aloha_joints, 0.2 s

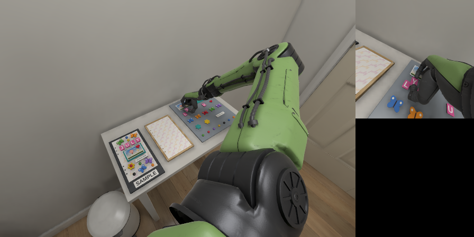R joints -50 98 78 16 116, 427 -550 21, 6 25 -97, 98 -20 1, 10, tips 18 29 107, 19 63 108, 6 44 64, -10 42 57. Torso joints 662. Base. Head -51 48. Camera 99 -62 608, 42 -52 -75, -78 -63 0
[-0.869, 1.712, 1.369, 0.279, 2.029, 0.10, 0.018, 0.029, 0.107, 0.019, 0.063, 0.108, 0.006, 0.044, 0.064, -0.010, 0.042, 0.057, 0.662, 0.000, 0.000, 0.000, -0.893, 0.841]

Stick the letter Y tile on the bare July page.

[-0.862, 1.752, 1.540, 0.091, 2.073, 0.00, 0.018, 0.038, 0.102, 0.020, 0.053, 0.103, 0.006, 0.044, 0.064, -0.010, 0.042, 0.056, 0.661, 0.000, 0.000, 0.000, -0.891, 0.841]
